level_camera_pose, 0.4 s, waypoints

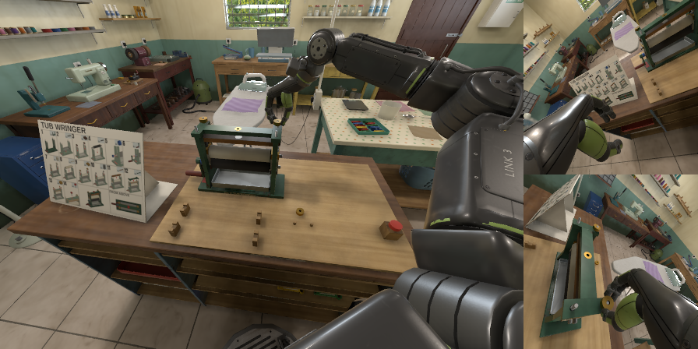R 53 245 532, 0 100 0, -77 0 63, 19, tips 15 30 124, 24 64 125, 7 63 125, -10 43 56, -22 42 51. L -433 188 91, 0 100 0, 14 0 -99, 40, tips 14 -20 124, 24 -74 126, 7 -75 125, -10 -40 66, -22 -40 59. Base. Head -23 42. Camera 528, 0 67 74, 100 0 0
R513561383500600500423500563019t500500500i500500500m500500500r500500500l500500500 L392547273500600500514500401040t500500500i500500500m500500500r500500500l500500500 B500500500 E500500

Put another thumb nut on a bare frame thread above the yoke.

R513562383500600500488500599004t503512496i499492497m499498499l501499502 Ll500500499 E501500
